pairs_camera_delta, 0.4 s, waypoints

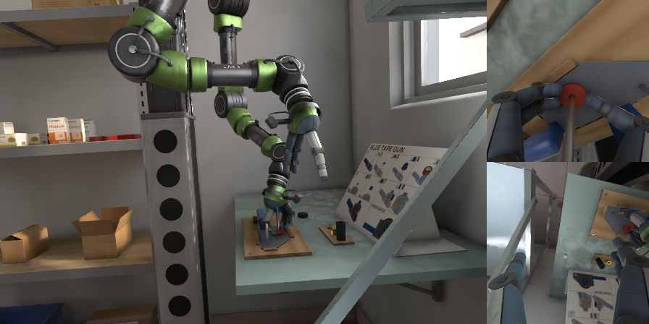R 139 20 701, 6 99 10, -31 -7 95, 126, tips 0 -75 146, 12 74 147, -12 74 147. L 114 218 960, 14 98 16, -66 21 -72, 30, tips 0 31 129, 12 -15 131, -12 -16 131. Base. Camera 338, -6 -99 -10

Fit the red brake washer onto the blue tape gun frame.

R: position x=+0 y=+0 z=+0 rotation rx=-0.1 ry=+0.0 rz=+0.0 | L: position x=-1 y=-20 z=-2 rotation rx=+0.1 ry=+0.0 rz=+0.0 grip=+14 thumb thumb_x=+0 thumb_y=+7 thumb_z=+8 index index_x=+0 index_y=-10 index_z=+0 middle middle_x=+0 middle_y=-10 middle_z=+0 | base forward=+0 left=+0 turn_left=+0.0
